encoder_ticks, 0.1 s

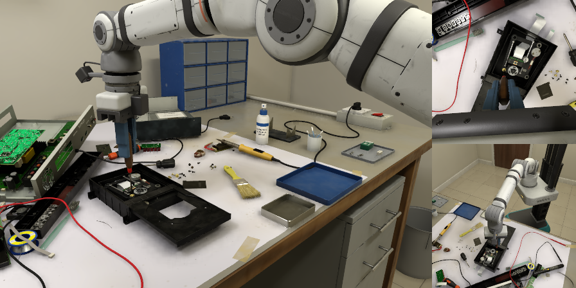R joints -50 61 39 0 80 -26, 540 564 124, 1 1 -100, 97 -25 1, 15. Torso joints 402. Camera -95 372 363, 94 2 -33, 3 -100 1
1483,2743,2488,2045,2954,1756,15,402

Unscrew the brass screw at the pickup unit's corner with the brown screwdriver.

1482,2745,2495,2046,2949,1410,6,402
